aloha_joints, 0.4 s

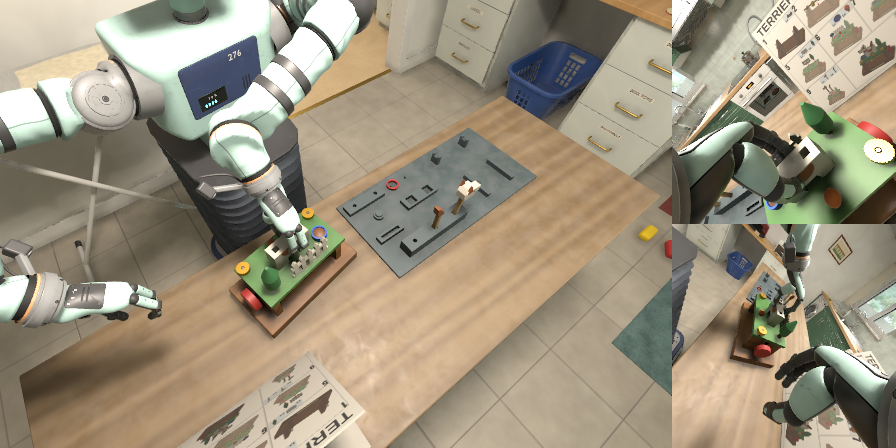R joints 45 109 -37 104 156 -70 -33, 428 -393 189, 0 0 -100, 53 85 0, 29, tips 12 18 104, 20 60 105, 5 60 105. L joints 126 15 -97 85 108 -87 129, 470 -137 155, -3 0 -100, -100 -7 3, 26, tips 12 -19 104, 20 -58 105, 6 -58 105. Torso joints 231. Base. Camera 767 -285 699, -40 37 -84, 69 73 -1
[2.194, 0.258, -1.685, 1.489, 1.879, -1.513, 2.252, 0.33, 0.012, -0.019, 0.104, 0.020, -0.058, 0.105, 0.006, -0.058, 0.105, 0.784, 1.903, -0.654, 1.814, 2.726, -1.229, -0.583, 0.36, 0.012, 0.018, 0.104, 0.020, 0.060, 0.105, 0.005, 0.060, 0.105, 0.231, 0.000, 0.000, 0.000]

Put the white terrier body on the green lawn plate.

[2.245, 0.285, -1.653, 1.469, 1.959, -1.559, 2.218, 0.40, 0.012, -0.017, 0.104, 0.020, -0.062, 0.105, 0.006, -0.062, 0.105, 0.784, 1.903, -0.654, 1.814, 2.726, -1.229, -0.583, 0.36, 0.012, 0.018, 0.104, 0.020, 0.060, 0.105, 0.005, 0.060, 0.105, 0.231, 0.000, 0.000, 0.000]
